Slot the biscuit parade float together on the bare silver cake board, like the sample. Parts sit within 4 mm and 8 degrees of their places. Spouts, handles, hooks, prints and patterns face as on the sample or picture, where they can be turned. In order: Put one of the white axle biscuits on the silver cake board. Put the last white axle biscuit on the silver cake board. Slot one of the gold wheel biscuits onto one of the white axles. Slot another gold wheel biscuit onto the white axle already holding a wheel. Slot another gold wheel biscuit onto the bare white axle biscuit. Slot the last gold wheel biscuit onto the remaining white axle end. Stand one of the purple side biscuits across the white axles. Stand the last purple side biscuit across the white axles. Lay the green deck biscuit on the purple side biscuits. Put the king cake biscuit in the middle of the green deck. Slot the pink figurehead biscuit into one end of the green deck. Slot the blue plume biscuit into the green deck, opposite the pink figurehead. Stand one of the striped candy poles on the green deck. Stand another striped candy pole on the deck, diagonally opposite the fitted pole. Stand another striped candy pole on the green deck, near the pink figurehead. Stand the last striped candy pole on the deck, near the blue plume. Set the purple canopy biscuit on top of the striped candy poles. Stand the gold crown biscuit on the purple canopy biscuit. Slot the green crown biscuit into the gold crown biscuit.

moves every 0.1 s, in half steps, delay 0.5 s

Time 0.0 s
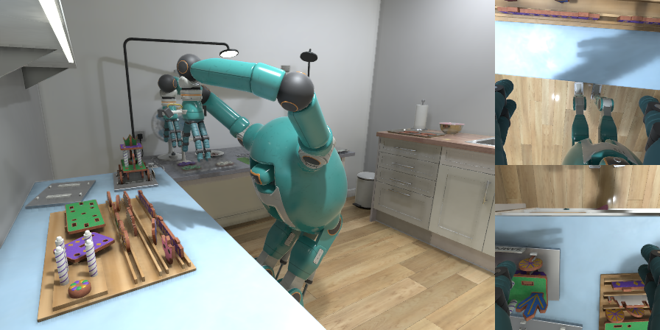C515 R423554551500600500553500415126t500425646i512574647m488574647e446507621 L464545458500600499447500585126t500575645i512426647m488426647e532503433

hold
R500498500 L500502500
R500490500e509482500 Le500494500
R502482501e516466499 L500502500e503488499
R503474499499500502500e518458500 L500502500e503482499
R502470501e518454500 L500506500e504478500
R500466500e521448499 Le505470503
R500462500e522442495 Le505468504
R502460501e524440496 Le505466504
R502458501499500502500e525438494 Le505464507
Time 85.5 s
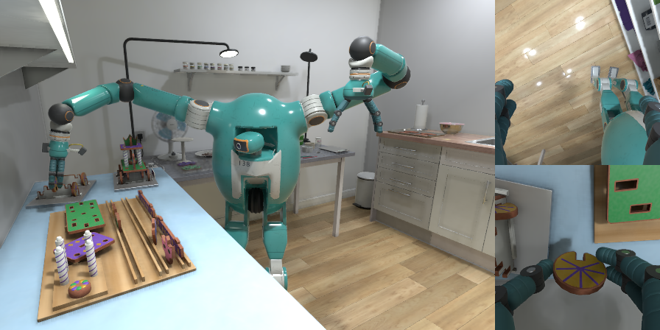C515 R335579491482598492549501413047t500467645i512527645m488536647e376502560 L588530479500600500400500503126t500575645i512426647m488426647e641489529

R467532524t500507499
R490534508
R499522501
hold
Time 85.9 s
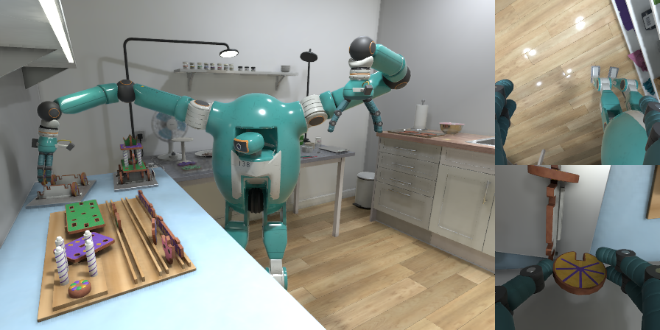C515 R316578505483598492546501411047t500467645i512527645m488536647e376503562 L588530479500600500400500503126t500575645i512426647m488426647e641490529

hold
hold
R501504499500502503500
R501510499
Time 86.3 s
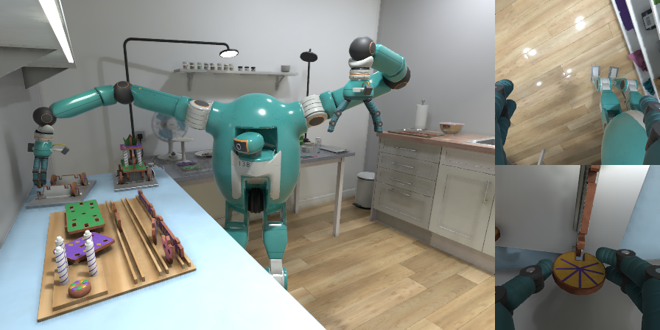C515 R308584511483598492544501410047t500467645i512527645m488536646e375505559 L588530479500600500400500503126t500575645i512426647m488426647e641490529

R500510500500500503500
R500510500
R500510500
R500514500
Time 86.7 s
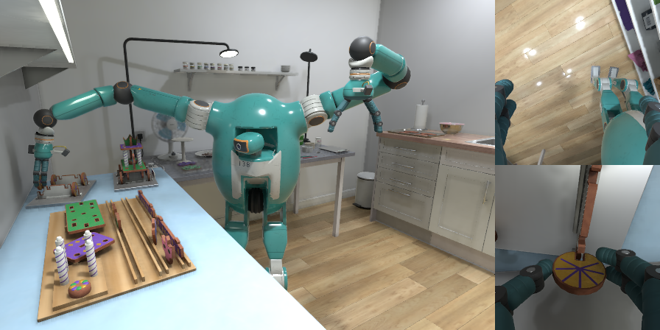C515 R308585511482598492544501410047t500467645i512527645m488536646e375505558 L588530479500600500400500503126t500575645i512426647m488426647e641490529

R500516500
R500518500
R500518500
R500518500
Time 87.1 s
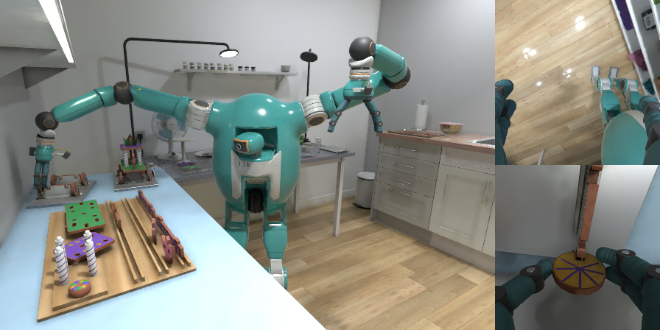C515 R308587511481598493544502410047t500467645i512527645m488536646e375505559 L588530479500600500400500503126t500575645i512426647m488426647e641490529

R500516500
R500514500
R501508501
hold
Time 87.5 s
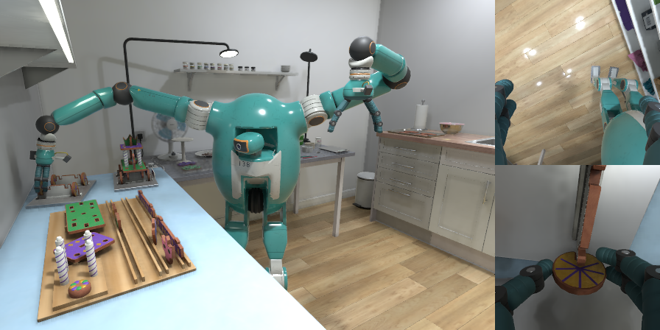C515 R308591511481598493544502410047t500467645i512527645m488536646e375505557 L588530479500600500400500503126t500575645i512426647m488426647e641490529

R500500500
hold
Rt500505499m500492499
Rt500502500m500497500
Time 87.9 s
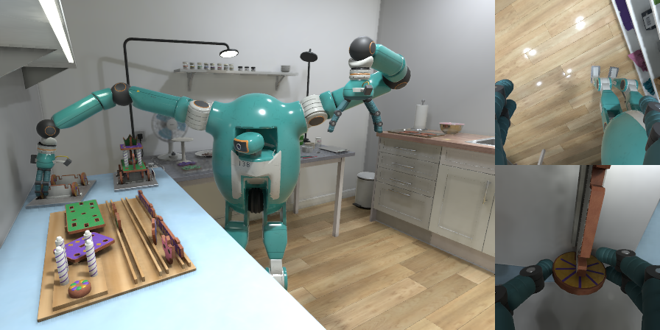C515 R308594511481598493544502410047t500467645i512527645m488536646e375506555 L588530479500600500400500503126t500575645i512426647m488426647e641490529

Rt500499500i500501500m500501500
Rt500498500i500502500m500502500
Rt500497500i500504500m500503500
Rt500496500i500505500m500504500
Rt500492500i500512501m500507500
Rt500494500i500511501m500504500
Ri500509501m500501500
hold
R500498500
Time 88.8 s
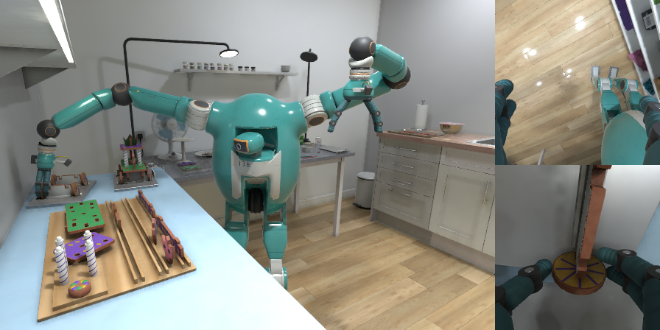C515 R308594511481598493544502410051t500464645i512528645m488538647e375506555 L588530479500600500400500503126t500575645i512426647m488426647e641490529

R500484500
R500468500i500501500
R500464500
R500468500
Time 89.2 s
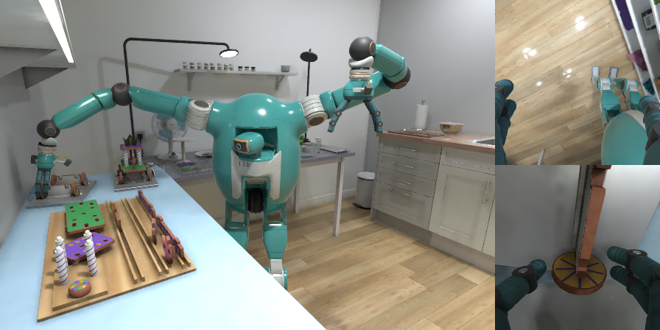C515 R308594511481598493544502410066t500458645i512539647m488543647e375506555 L588530479500600500400500503126t500575645i512426647m488426647e641490529

R500482500
R500494500
R500500500
hold
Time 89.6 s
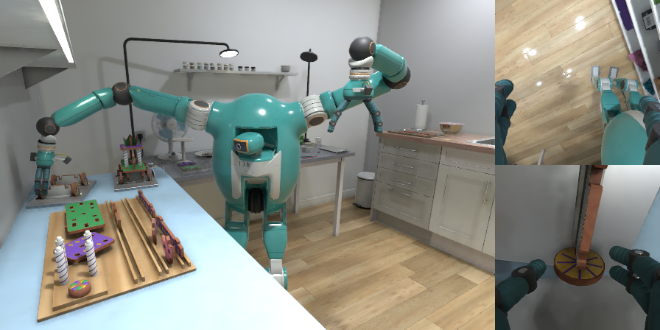C515 R308591511481598493544502410067t500458645i512541647m488542647e375505557 L588530479500600500400500503126t500575645i512426647m488426647e641490529

R503498500500502500500t500504500i500496500m500496500
R511488497501506499500t500512500i500488500m500488500
R527476492501510499500t500512500m500488500
R553476486500520497500t500512500i500488500m500488500
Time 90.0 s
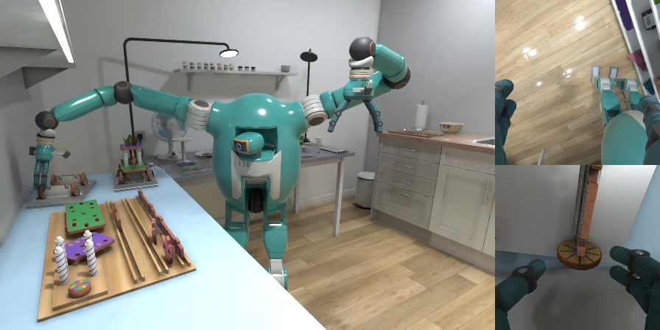C515 R308586511481598493544502410067t500458645i512541647m488542647e375504559 L588530479500600500400500503126t500575645i512426647m488426647e641490529

R576482480500530497500t500512500i500488500m500488500e506492535
R587488476501536496500t500512500i500488500m500488500
R591492475500538494500t500502500i500498500m500498500
R594498474501538493500t500505499i500495499m500495499
R592502476500536494500t500501500i500499500m500499500
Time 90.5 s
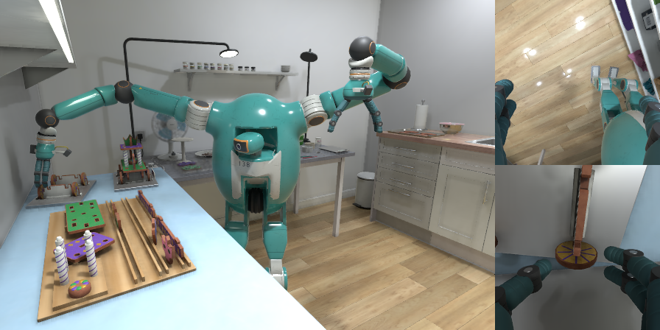C515 R311584510481598494540502408050t500466645i512533647m488534647e376503561 L588530479500600500400500503126t500575645i512426647m488426647e641490529

R592504476497538494500t500505499i500496499m500495499
R594506474495538493500t500502500i500497500m500497500
R594506474497538494500i500498500
R592508476497538494500t500504499i500496499m500496499
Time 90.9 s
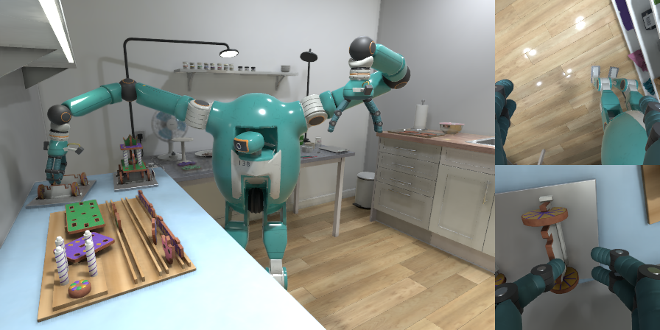C515 R330581506483599499516501401026t500478645i512522647m488522647e377501567 L588530479500600500400500503126t500575645i512426647m488426647e641489529

R591508475495538493500t500501500i500499500m500499500
R594506474495538493500t500504499i500497499m500497499
R594506474497538494500t500500501i500500501m500500501
R591506475497536494500t500498501
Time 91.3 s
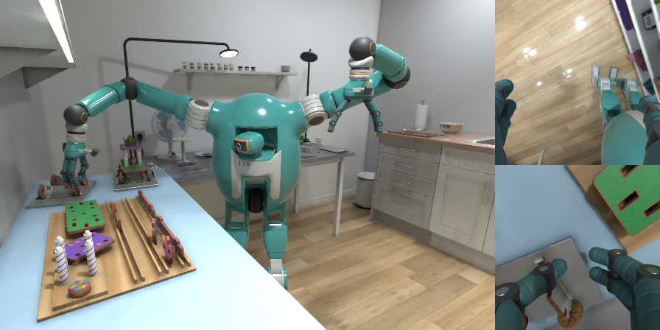C515 R350581500487599502488500401021t500481645i512519646m488519646e378500567 L588530479500600500400500503126t500575645i512426647m488426647e641489529

R594506474497536494500i500501501m500501501
R592508476497538494500
R592508476495538493500
R591506475495538493500
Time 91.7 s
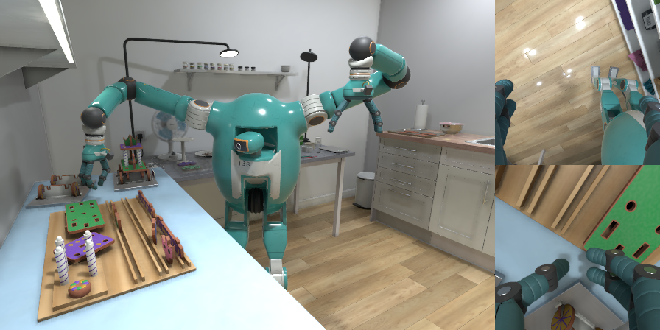C515 R371583495491600502460499408017t500483645i512517646m488517646e377500564 L588530479500600500400500503126t500575645i512426647m488426647e641489529

R590506476497536494500
R583506478496534496500
R562508483497526497500
R541508488498516496500
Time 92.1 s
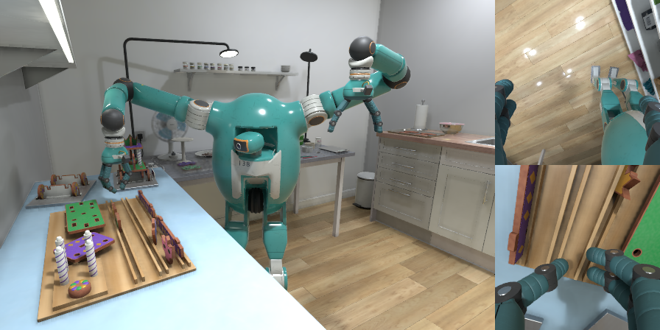C515 R392584490495600502437499423018t500482645i512517647m488517647e376502556 L588530479500600500400500503126t500575645i512426647m488426647e641489529

R521506495500508497500
R506502500
hold
hold
